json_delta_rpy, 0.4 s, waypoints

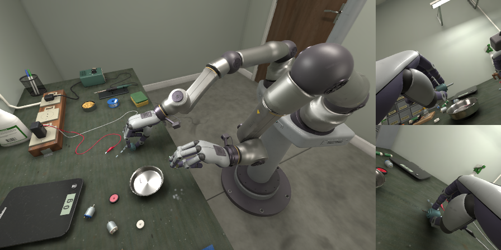R 776 213 25, 43 20 -88, 86 21 47, 0, tips 16 35 137, 24 66 138, 6 34 90, -11 28 79. L 607 366 100, 89 9 -45, -43 -18 -89, 15, tips 17 -35 137, 24 -67 137, 6 -67 137, -11 -28 70. Camera 593 657 524, -5 -73 -68, -100 8 0

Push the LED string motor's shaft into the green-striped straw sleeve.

{"right": {"position": {"x": -26.7, "y": -10.7, "z": 0.1}, "rotation": {"roll": 0.0, "pitch": -0.1, "yaw": 0.0}, "thumb": {"thumb_x": 1.0, "thumb_y": 6.9, "thumb_z": -2.0}, "index": {"index_x": -1.0, "index_y": -8.9, "index_z": -2.8}, "middle": {"middle_x": 0.0, "middle_y": -1.5, "middle_z": -6.2}, "ring": {"ring_x": 0.0, "ring_y": -0.7, "ring_z": -6.0}}, "left": {"position": {"x": 0.0, "y": 0.1, "z": 0.5}, "grip": 0.00, "thumb": {"thumb_x": 1.5, "thumb_y": -17.9, "thumb_z": -6.0}, "index": {"index_x": 0.0, "index_y": 9.3, "index_z": -3.1}, "middle": {"middle_x": 0.0, "middle_y": 7.5, "middle_z": -3.2}, "ring": {"ring_x": 0.1, "ring_y": -0.1, "ring_z": 0.7}}}
